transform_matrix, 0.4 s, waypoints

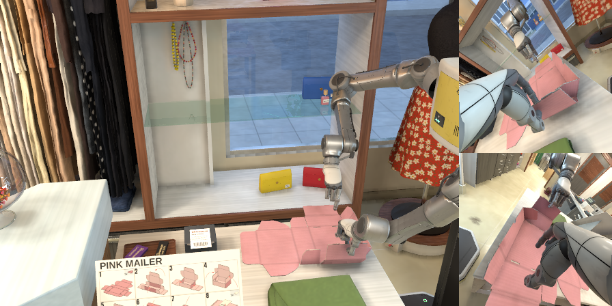R 459 -143 113, 1 1 -100, 24 97 1, 46, tips 12 8 134, 16 94 135, 7 47 80, -11 44 71. L 517 144 118, 12 -19 -97, -1 98 -20, 7, tips 16 -29 122, 20 -57 123, 7 -48 69, -11 -46 62. Base. Camera 1058 1336 1118, -11 -89 -45, -99 13 -3
right matrix: -0.971 0.238 0.009 0.459 0.238 0.971 0.013 -0.143 -0.006 0.015 -1.000 0.113; gripper: 0.046; thumb: 0.012 0.008 0.134; index: 0.016 0.094 0.135; middle: 0.007 0.047 0.080; ring: -0.011 0.044 0.071
left matrix: -0.993 -0.010 0.118 0.517 -0.033 0.981 -0.194 0.144 -0.114 -0.196 -0.974 0.118; gripper: 0.007; thumb: 0.016 -0.029 0.122; index: 0.020 -0.057 0.123; middle: 0.007 -0.048 0.069; ring: -0.011 -0.046 0.062
base: 0.000 0.000 0.000

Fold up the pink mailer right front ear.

right matrix: -0.931 0.364 0.001 0.377 0.364 0.931 0.004 -0.195 0.001 0.004 -1.000 0.117; ring: -0.011 0.044 0.070
left matrix: -0.993 -0.007 0.118 0.516 -0.030 0.981 -0.194 0.144 -0.114 -0.196 -0.974 0.151; gripper: 0.033; thumb: 0.014 -0.014 0.127; index: 0.017 -0.081 0.123; middle: 0.006 -0.047 0.080; ring: -0.011 -0.043 0.070
base: 0.000 0.000 -0.001
